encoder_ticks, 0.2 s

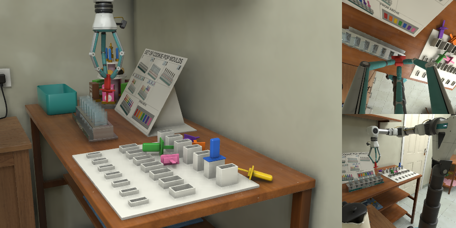R joints 72 66 -75 95 -97 93 7, 479 -354 212, -7 -2 -100, -93 -36 7, 18, tips 0 -19 198, 17 10 199, -6 4 196. Torso joints 526. Base. Camera -843 -681 419, 97 8 -25, 8 -100 0
2864,2795,1197,3128,944,3110,2127,18,0,-19,198,17,10,199,-6,4,196,526,0,0,2048

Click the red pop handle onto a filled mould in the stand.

2884,2697,1196,3063,920,3104,1946,3,0,-10,196,6,-5,194,-6,3,195,526,0,0,2048
